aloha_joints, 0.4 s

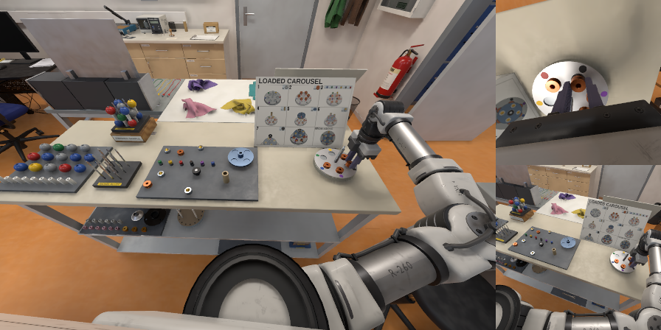R joints 75 94 -88 76 -87 93 -95, 725 -369 53, 0 0 -100, -99 -10 0, 27. Torso joints 615. Base. Camera 248 6 544, 66 5 -75, 8 -100 0
[1.313, 1.635, -1.544, 1.323, -1.516, 1.616, -1.660, 0.24, 0.615, 0.000, 0.000, 0.000]

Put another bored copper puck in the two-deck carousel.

[1.320, 1.624, -1.549, 1.334, -1.524, 1.599, -1.657, 0.00, 0.615, 0.000, 0.000, 0.000]
